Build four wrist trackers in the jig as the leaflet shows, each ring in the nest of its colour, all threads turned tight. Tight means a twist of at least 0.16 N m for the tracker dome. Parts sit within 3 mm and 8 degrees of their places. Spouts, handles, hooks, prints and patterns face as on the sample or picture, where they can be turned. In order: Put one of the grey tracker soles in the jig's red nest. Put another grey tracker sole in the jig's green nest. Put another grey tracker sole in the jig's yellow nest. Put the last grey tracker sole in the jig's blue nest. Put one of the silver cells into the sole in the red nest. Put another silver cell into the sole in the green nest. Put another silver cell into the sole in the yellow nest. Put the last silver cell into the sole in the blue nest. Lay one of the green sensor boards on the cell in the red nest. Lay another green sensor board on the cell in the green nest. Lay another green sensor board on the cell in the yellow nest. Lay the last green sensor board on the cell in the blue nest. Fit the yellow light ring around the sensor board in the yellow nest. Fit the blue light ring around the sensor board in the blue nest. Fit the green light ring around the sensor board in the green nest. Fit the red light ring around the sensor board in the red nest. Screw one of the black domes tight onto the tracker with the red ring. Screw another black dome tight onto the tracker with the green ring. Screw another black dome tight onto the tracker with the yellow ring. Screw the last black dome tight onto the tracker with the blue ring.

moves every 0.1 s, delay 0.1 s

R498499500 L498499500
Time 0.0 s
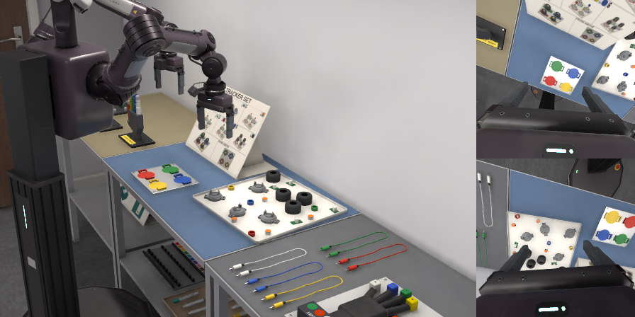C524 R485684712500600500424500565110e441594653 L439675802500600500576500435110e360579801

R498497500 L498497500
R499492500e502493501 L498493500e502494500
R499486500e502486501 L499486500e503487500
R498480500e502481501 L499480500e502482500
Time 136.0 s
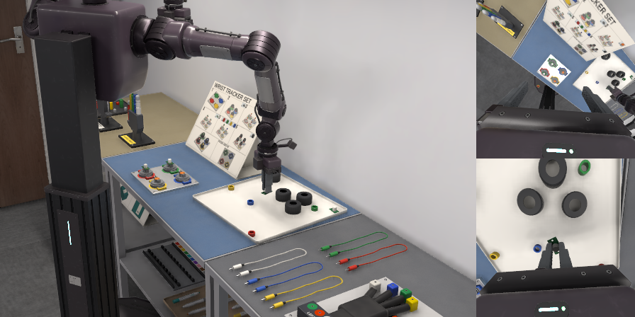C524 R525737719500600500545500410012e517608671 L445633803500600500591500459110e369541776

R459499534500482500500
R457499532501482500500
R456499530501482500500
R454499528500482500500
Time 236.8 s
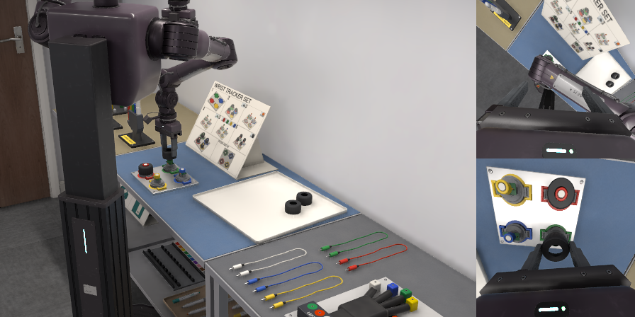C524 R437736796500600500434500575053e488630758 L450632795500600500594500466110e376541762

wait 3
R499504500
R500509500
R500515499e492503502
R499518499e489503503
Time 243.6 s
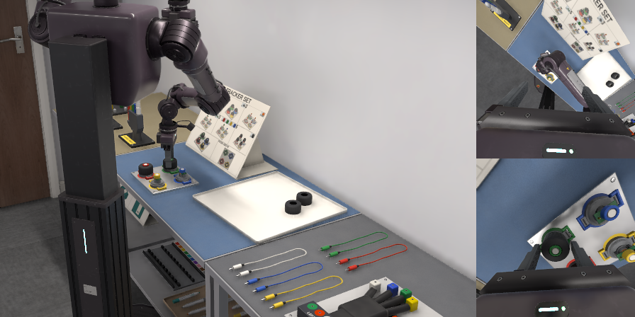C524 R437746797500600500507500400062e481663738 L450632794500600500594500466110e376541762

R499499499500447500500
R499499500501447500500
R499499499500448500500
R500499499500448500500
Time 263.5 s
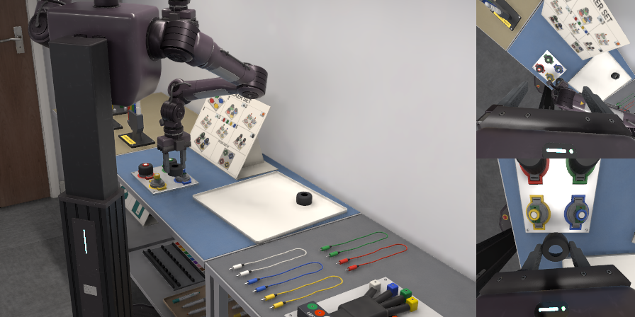C524 R444734755500600500578500562053e511645732 L450633794500600500594500466110e377541762

R467501511500482500500
R479503506500488500500
R489503503501494501500
R495502501501498501500
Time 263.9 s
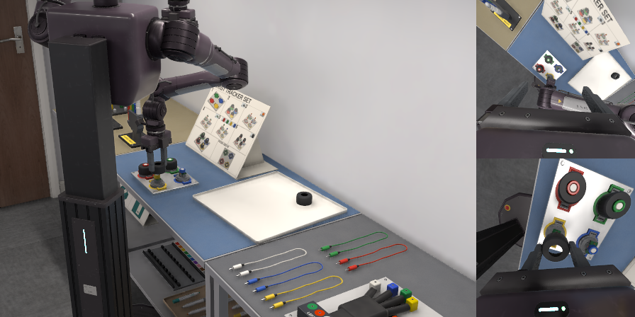C524 R430735760501600499558500582053e498644746 L450633795500600500594500466110e377541762

hold
R500500499500500500500
hold
R499499499
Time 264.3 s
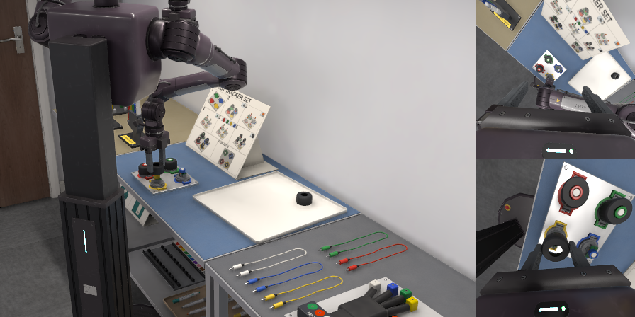C524 R429736761500600500556500583053e497644746 L450632794500600500594500466110e377541762

hold
hold
hold
R500505500
R500510500
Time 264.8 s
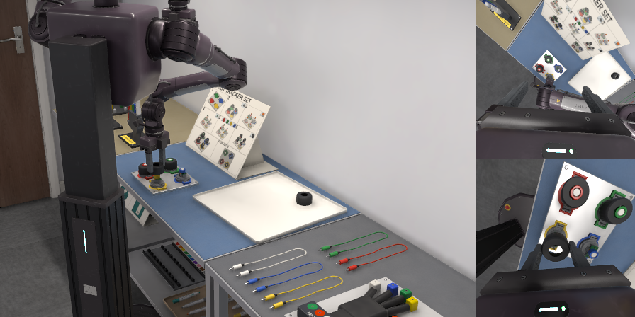C524 R429736761500600500556500583053e497644746 L450632794500600500594500466110e377541762

R499515499
R499518499
R499515499
R499509499
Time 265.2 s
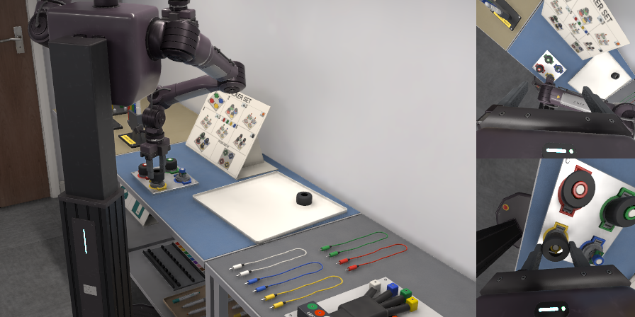C524 R429743761500600500556500583053e496646745 L450633795500600500594500466110e377541762

R500506500
R499505500500501500500
R499502499500510500500
R499501499500523500500
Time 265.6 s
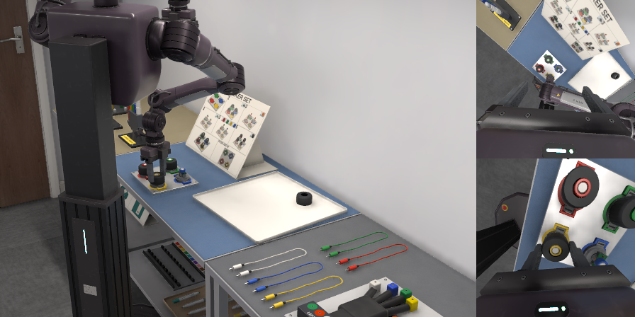C524 R429746761500600500558500581053e496648744 L450632794500600500594500466110e377541762

R499501499500536500500
R499501499499547500500
R499501499499551500500
R499501499500552500500
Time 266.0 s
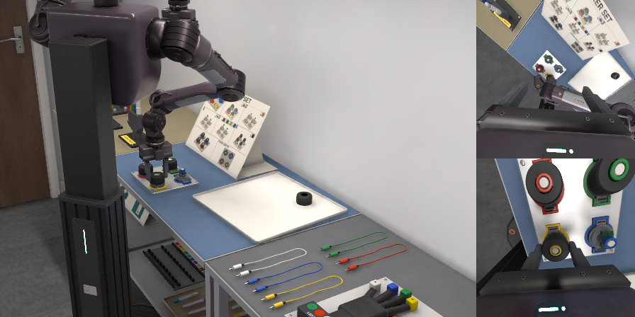C524 R429746761500600500593500536053e496652740 L450633794500600500594500466110e377541762

R499501499500553500500
R498501499500553500500
R498501499500552500500
R498501499500552501500
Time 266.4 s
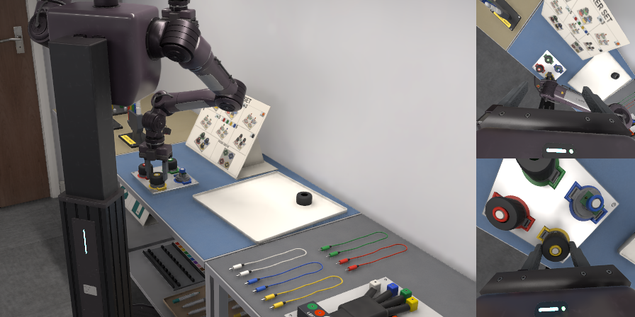C524 R429746761500600500592500460053e496658734 L450632794500600500594500466110e377541762

R498501499500553501500
R498501500500552501500
R498501500500552501500
R498501500500553501500
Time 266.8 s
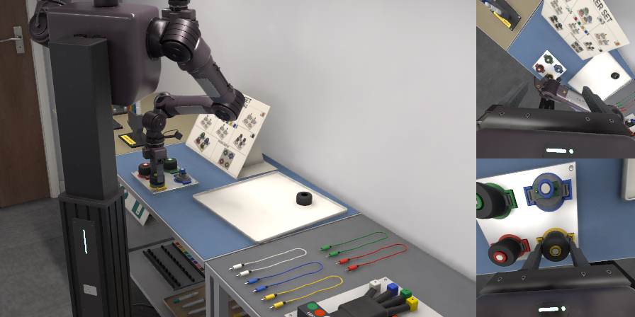C524 R429746761500600500538500407053e494664727 L450632794500600500594500466110e377541762

R498501500500553500500
R498501500500552500500
R498501500500552501500
R498501500500552501500
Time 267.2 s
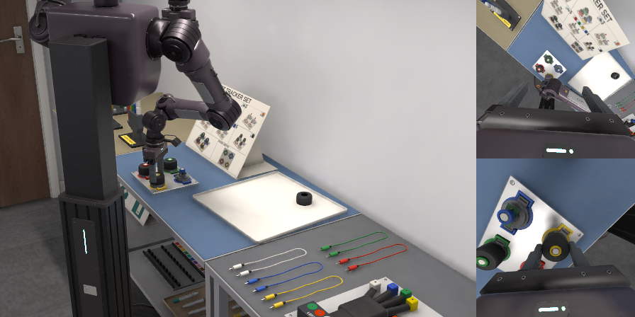C524 R429746761500600500461500408053e491669720 L450632794500600500594500466110e377541762

R498501500500552500500
R498501500500553500500
R498501500500553500500
R499501500500550501500
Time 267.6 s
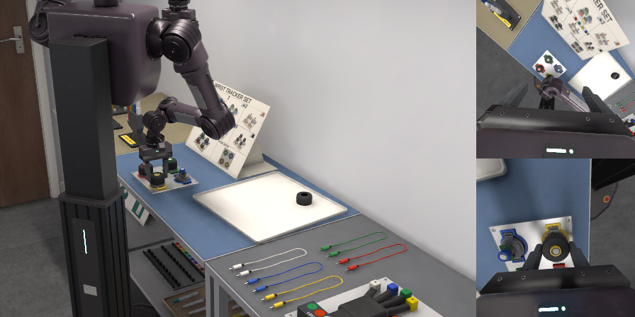C524 R429746760500600500408500462053e486674712 L450632794500600500594500466110e377541762

R499501500501541501500
R499501500500531500510
R499500500500517500509
hold
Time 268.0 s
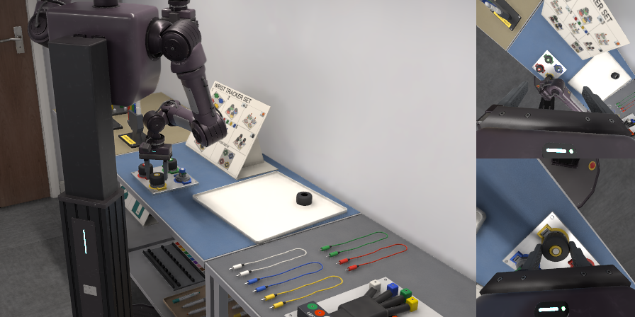C524 R429746760500600500401500515053e480677705 L450632794500600500594500467110e377541762

R499500500
hold
hold
hold
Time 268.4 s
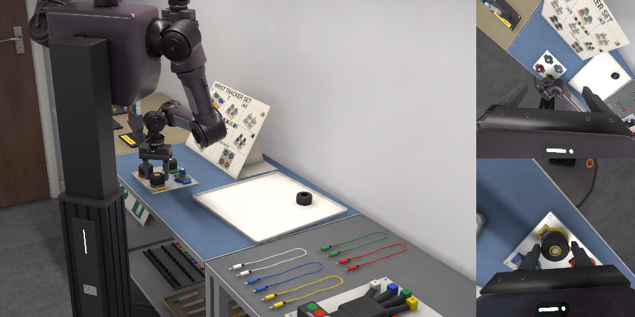C524 R429746761500600500401500517062e479678704 L450633795500600500594500466110e377541762

hold
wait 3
R500500499
hold
hold
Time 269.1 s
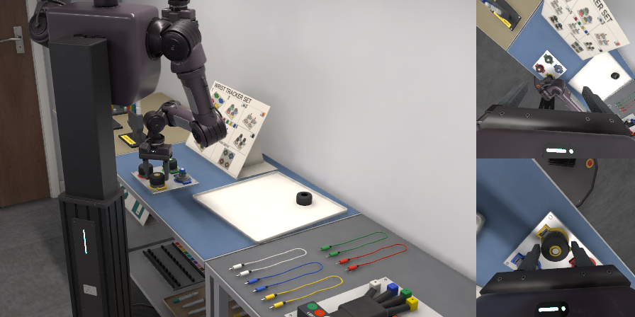C524 R429746761500600500401500517062e480678704 L450632795500600500594500466110e377541762

hold
R499500500500490500500
R499500500500477500500
R500499500500464500500
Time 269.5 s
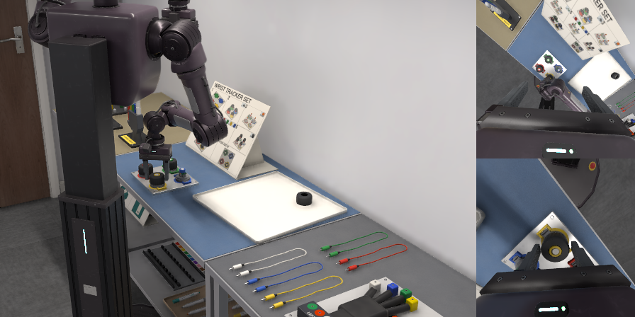C524 R429746761500600500400500506062e480677705 L450632794500600500594500466110e377541762

R500499499500454500500
R500500499500450500500
R499500499500449500500
R499499499500449500500e513487521
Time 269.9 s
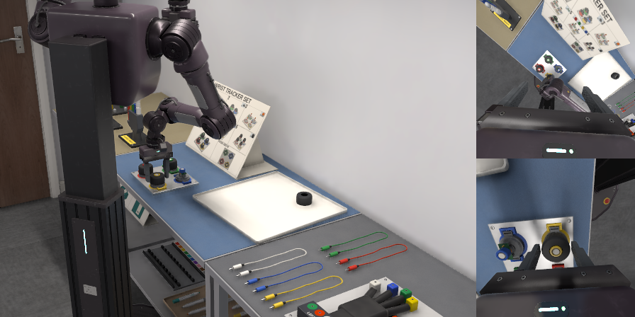C524 R429746761500600500419500441062e486674712 L450633795500600500594500466110e377541762

R499499499500449500500
R499499500500449500500
R499499499500449500500
R499499499500449500500
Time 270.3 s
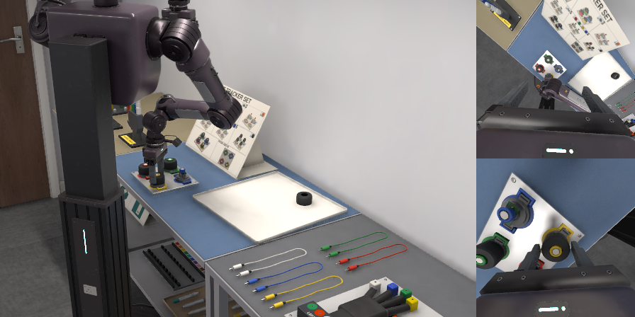C524 R429746761500600500483500401062e491668720 L450633794500600500594500466110e377541762

R499500499500450500500
R500500500500450500500
R500499500500449500500
R499499499500449500500
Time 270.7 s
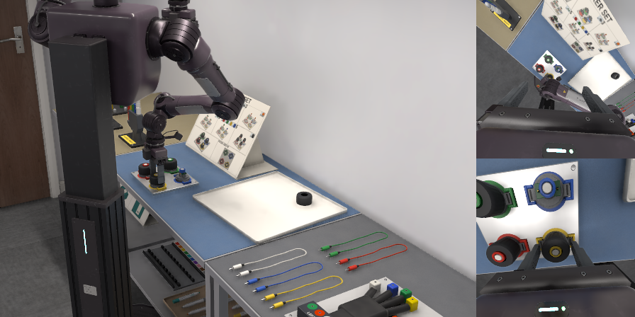C524 R429746761500600500557500418062e494663727 L450633794500600500594500466110e377541762

R499499499500449500500
R499499499500449501500
R499499499500449501500
R499500499500449500500
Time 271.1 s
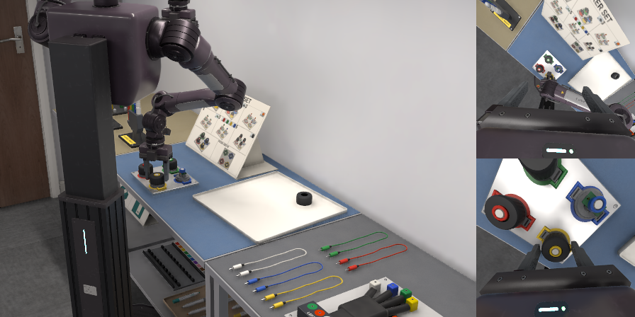C524 R429746761500600499598500481062e496658734 L450633795500600500594500466110e377541762

R499500500500449500500
R499499500500449500500
R500499499500451500500
R500499499500460500500
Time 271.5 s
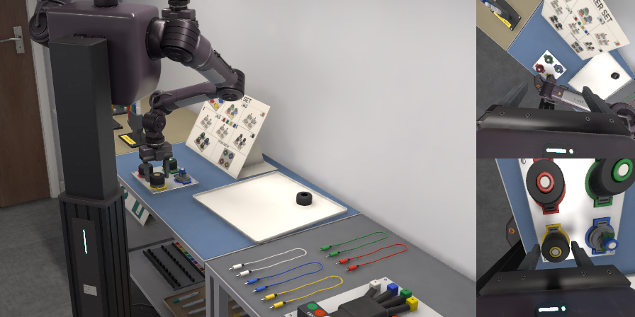C524 R429746761500600499584500555062e496652741 L450633795500600500594500466110e377541762

R499499499500471500500
R499499499500485500500
hold
R499500499500500500500
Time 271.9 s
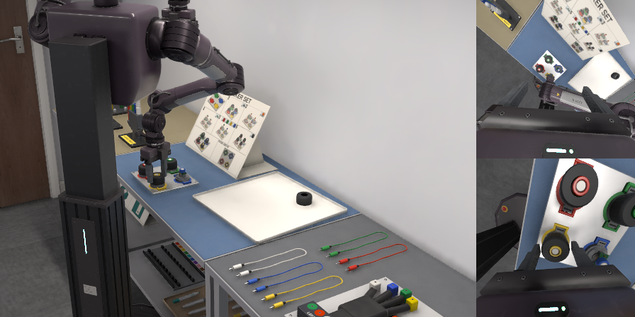C524 R429746761500600500559500581062e495648744 L450632794500600500594500466110e377541762

R499500499500500500460
R500500499500500500460
R500499499500500500460
hold
R499499500500500500460
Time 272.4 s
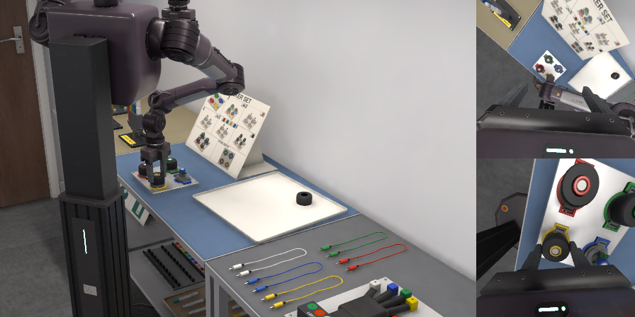C524 R429746760500600499559500581054e495648744 L450632795500600500594500466110e377541762

R499499500500500500490
R499499500501500500490
R499499500501500500490
hold
hold
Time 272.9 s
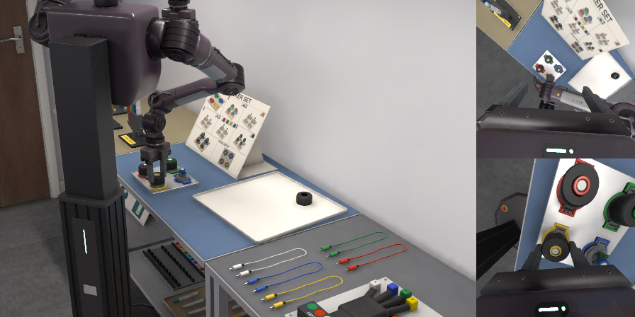C524 R429746761500600500558500581053e495648744 L450632794500600500594500466110e377541762

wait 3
R499500500500512500500
R499500500500525500500
R499500500501538500500
R499500500501549500500
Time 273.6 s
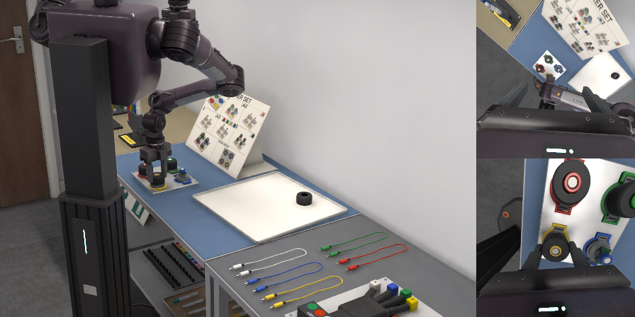C524 R429746760500600499572500569053e495649743 L450632794500600500594500466110e377541762

R499500500500554500500
R499500500500554500500
R499500500501554500500
R499500500501554500500
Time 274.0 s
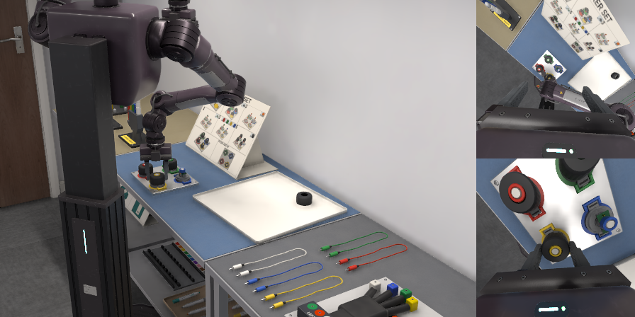C524 R429746761500600499599500489053e496657734 L450632794500600500594500466110e377541762

R499500500500554500500
R499500500500554500500
R499500500500554500500
R499500500500554500500
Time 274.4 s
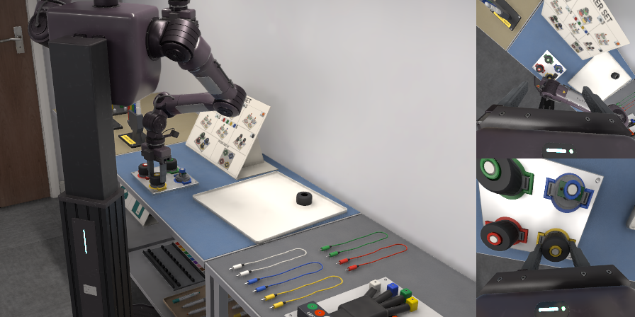C524 R429746761499600500568500427053e495662729 L450632794500600500594500466110e377541762

R499500499500554500500
R499500499500554499500
R499500499500554500500
R499500500500554500500
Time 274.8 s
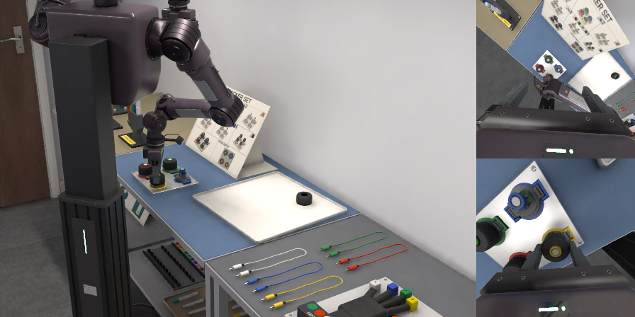C524 R429747761500600500492500400053e492668721 L450633794500600500594500467110e377541762

R499500500500554500500
R499500499500553500500e489510486
R499500499500554500500
R499500500500552500500
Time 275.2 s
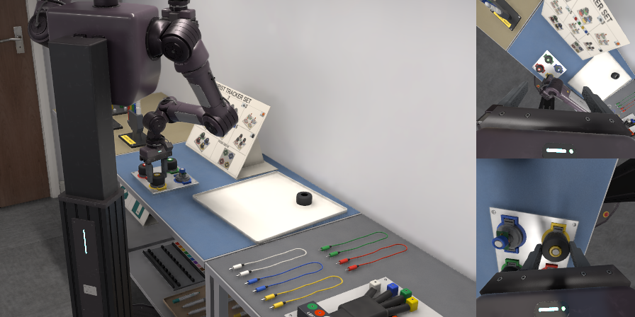C524 R429747761500600500422500437053e488673714 L450633794500600500594500466110e377541762

R499500499500544500500
R499500499500534500500
R499500499500526500500
R499500499500519501500
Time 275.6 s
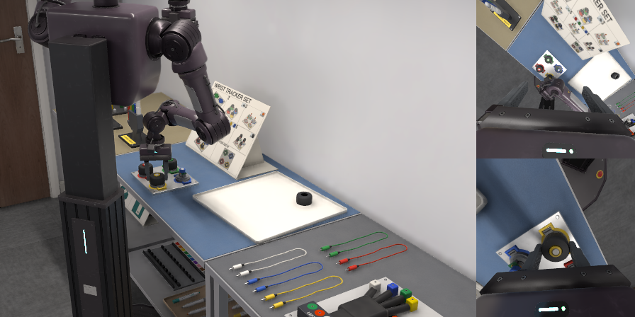C524 R429747761500600500400500504053e481677705 L450632794500600500594500466110e377541762

R499500499500511501500
hold
hold
R499500499500499500510
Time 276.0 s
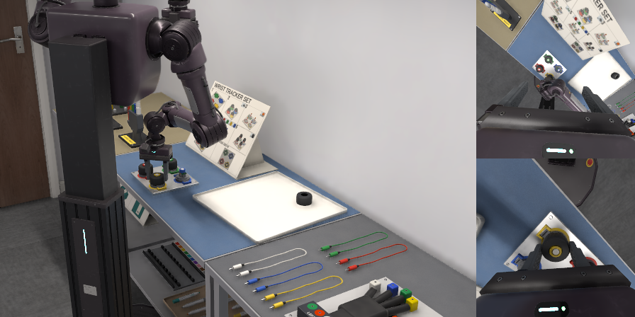C524 R429747761500600500402500518053e480678704 L450632794500600500594500466110e377541762

R499500499500499500509
hold
hold
hold
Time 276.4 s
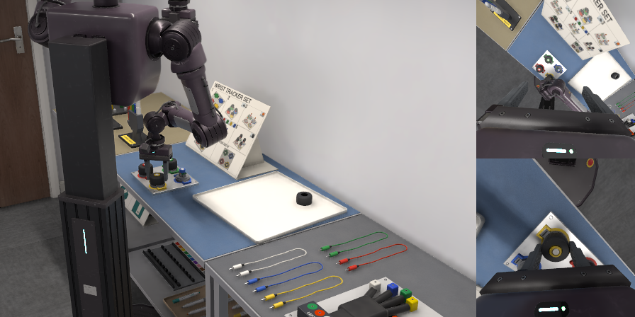C524 R429747760500600500401500517064e480678704 L450633794500600500594500466110e377541762

hold
R499499500
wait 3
R499500499500490500500
R499500499500477500500
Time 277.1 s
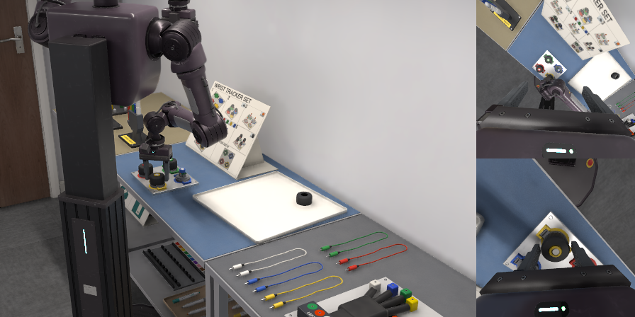C524 R429747761500600500401500517062e480678704 L450632794500600500594500466110e377541762

R500499500500464500500
R500499500500454500500
R500500499500450499500
R499500499500449500500
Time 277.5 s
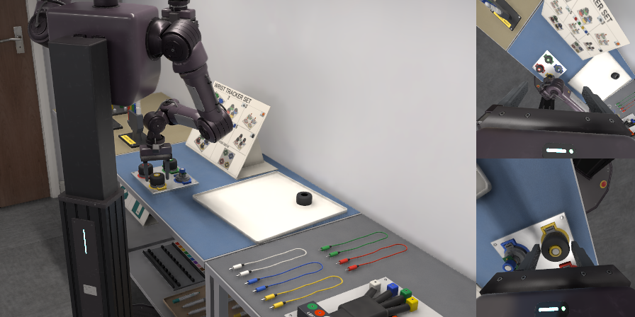C524 R429747761500600500406500467062e485675710 L450632795500600500594500466110e377541762

R499499499500449500500
R499499499500449500500
R499499499500449500500
R500499500500449500500
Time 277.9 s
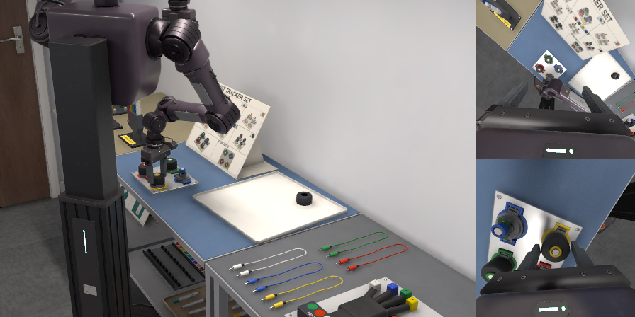C524 R429747761500600500456500410062e490670718 L450633794500600500594500466110e377541762

R500499500500450500500
R499500499500450500500
R499500499500449500500
R499499499500449500500e506485519
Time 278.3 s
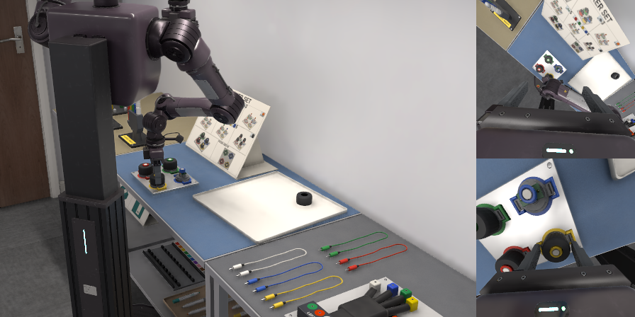C524 R429747761500600500540500408062e494664727 L450633795500600500594500466110e377541762

R499499499500449500500
R499499500500449500500
R499499500500449500500
R499499499500449500500
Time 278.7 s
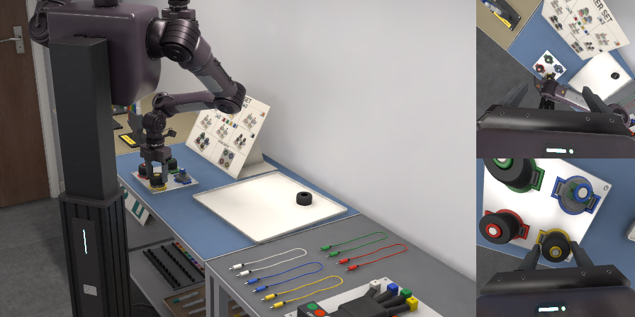C524 R429747761500600500589500454062e495659733 L450633795500600500594500466110e377541762

R499499499500449500500
R500499499500449501500
R500500500500449501500
R500500500500451500500
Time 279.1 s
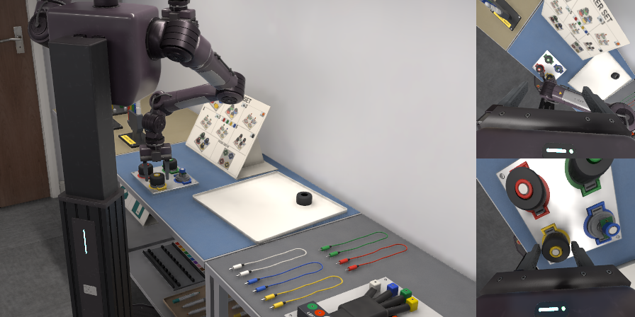C524 R429747761500600500596500529062e496653740 L450633794500600500594500466110e377541762

R499499499500460500500
R499499499500472500500
R499499499500485500500
R499499499500495500500
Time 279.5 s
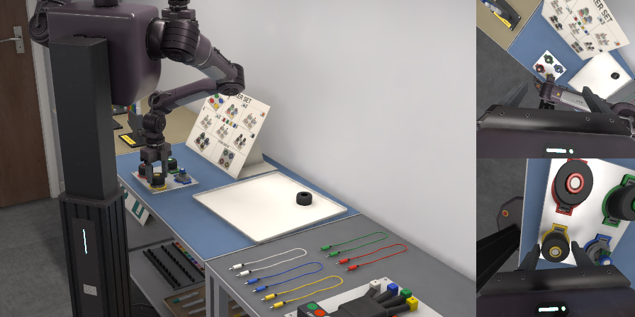C524 R429747761500600500562500578062e495648745 L450633795500600500594500466110e377541762

hold
R500500500500500500460
R500500500500500500460
R500499499500501500460
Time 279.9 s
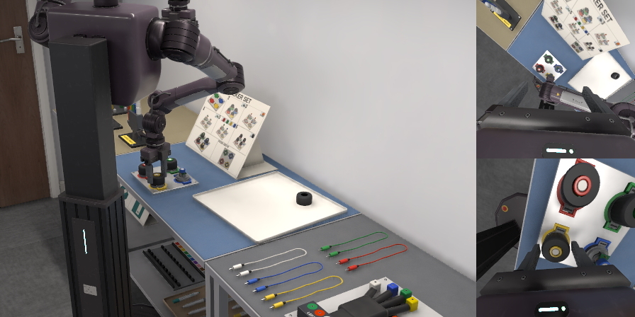C524 R429747761500600499558500581062e495647745 L450632794500600500594500466110e377541762

R499499499501501500460
R499499499501500500490
R499499499500500500490
R499499500500500500490
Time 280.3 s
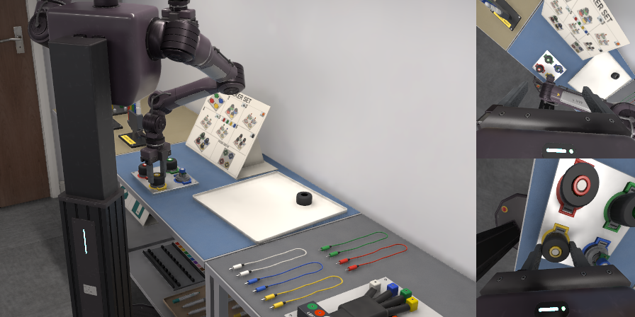C524 R429747760500600500559500581053e495647745 L450632794500600500594500466110e377541762

R499500500
hold
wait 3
R499499499500511500500
R499499499500525500500
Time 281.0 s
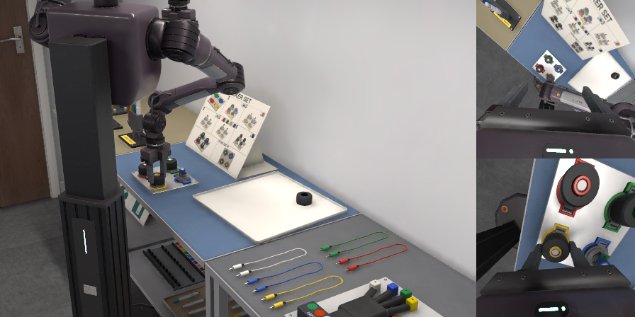C524 R429747761500600500560500580053e495647745 L450632794500600500594500466110e377541762

R499500499500539500500
R499500499500548500500
R499500499500552500500
R499500499500554500500
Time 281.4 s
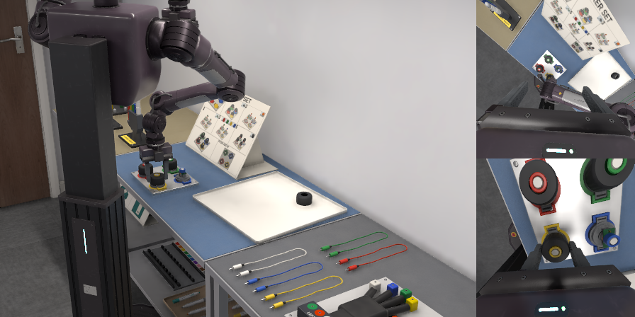C524 R429747761500600500595500530053e496652740 L450633794500600500594500466110e377541762

R499500500500554500500
R499500500500554500500
R499500499500554500500
R499500499500554500500
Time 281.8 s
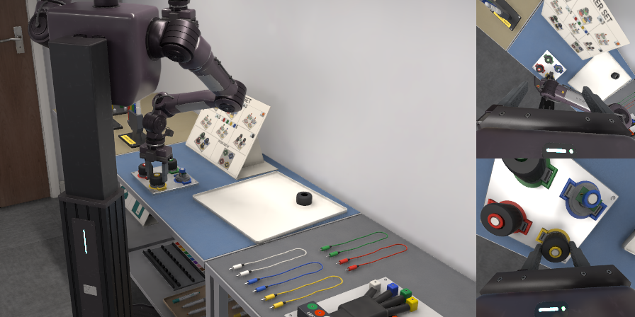C524 R429747761500600500587500451053e496659733 L450632794500600500594500466110e377541762

R499500500500554500500
R499500500500554500500
R499500500500554500500
R499500500500554500500
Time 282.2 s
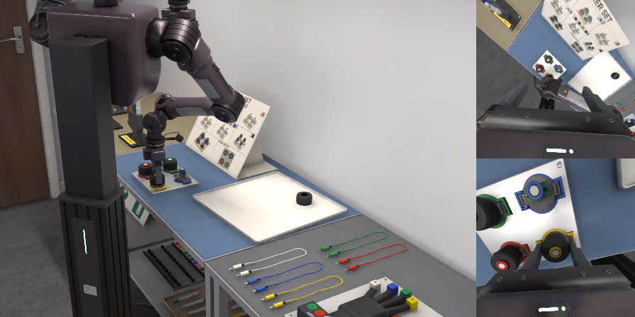C524 R429747761500600500523500403053e494665725 L450632794500600500594500466110e377541762

R499500500500554500500
R499500500500554500500
R499500500500554500500
R499500500500554500500
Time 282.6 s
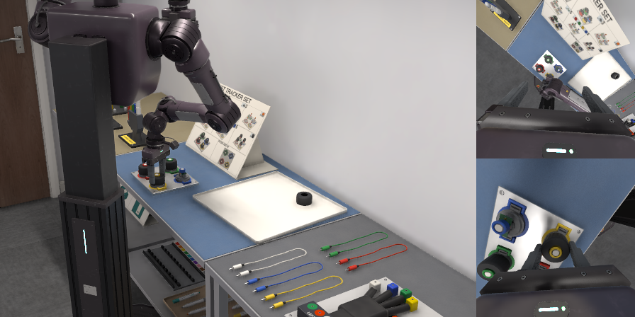C524 R429747761500600500436500423053e489672715 L450632794500600500594500466110e377541762

R498500500500554500500
R498500499500552500500e487509484
R499500500500543500500
R499500500500534501500
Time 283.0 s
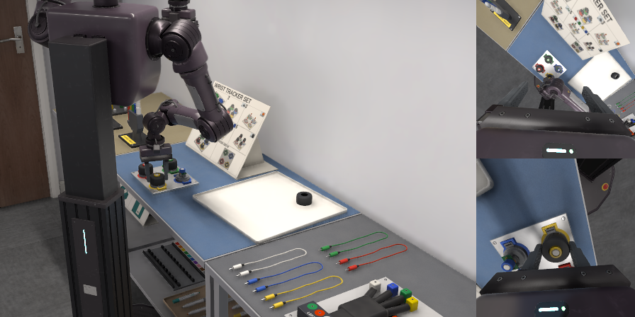C524 R429747761500600500402500480053e484675710 L450632794500600500594500466110e377541762

R499500500500527501500
R499500500500521500500
R499500500500512500500
hold
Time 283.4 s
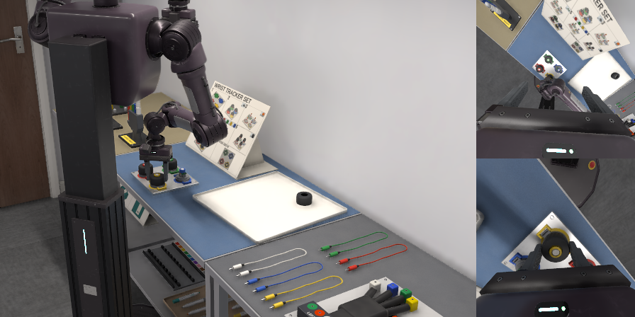C524 R429747761500600500401500515053e480677705 L450633795500600500594500467110e377541762

hold
R499500499501502500510
R499500499501502500509
hold
